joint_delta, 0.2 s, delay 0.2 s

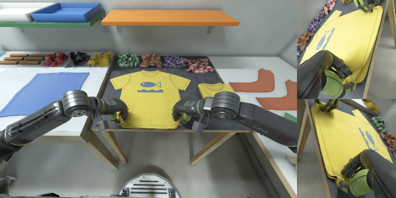R joints 49 57 -56 135 -122 68 -155, 373 -131 16, 1 1 -100, 70 71 1, 12, tips 15 31 124, 21 58 126, 4 58 126, -12 59 122, -28 61 109. L joints 41 54 -46 135 56 -74 22, 373 130 16, 1 -1 -100, -71 70 -2, 14, tips 15 -30 124, 21 -59 126, 4 -60 125, -12 -59 122, -28 -61 109. Torso joints 326. Base. Camera 99 1 472, 66 1 -75, 2 -100 0

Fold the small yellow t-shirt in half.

R499493497500492503505488t500508500i500490499m500491500r500490500l500492500 L501492495499493495504486t500492500i500510499m500508500r500509500l500508500 B500500500
